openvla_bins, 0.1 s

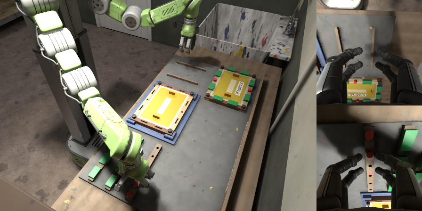R -71 253 800, 6 59 81, -89 -33 31, 28, tips 18 -22 146, 18 22 146, -18 21 146, -18 -22 147. L 157 -306 1237, 0 69 72, 45 -64 62, 30, tips 18 23 146, 18 -23 146, -18 -23 147, -18 23 147. Base. Camera 813, 0 -69 -72

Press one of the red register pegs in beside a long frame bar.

128 128 128 128 128 128 56 128 128 128 128 128 128 128 128 128 128 128 128 128 128 128 128 128 128 61 128 128 128 128 128 128 128 128 128 128 128 128 128 128 128
